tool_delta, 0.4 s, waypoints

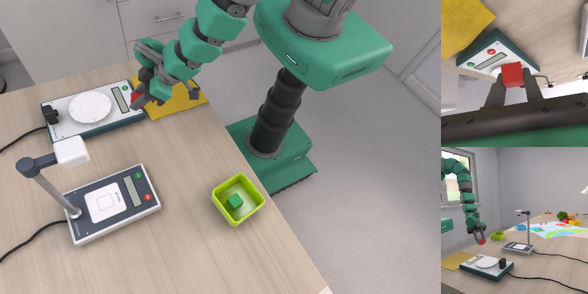R -154 575 480, -65 76 -5, 9 1 -100, 29. Camera 685, 10 85 52, 99 -11 0

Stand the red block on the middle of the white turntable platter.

R435473556499499500490
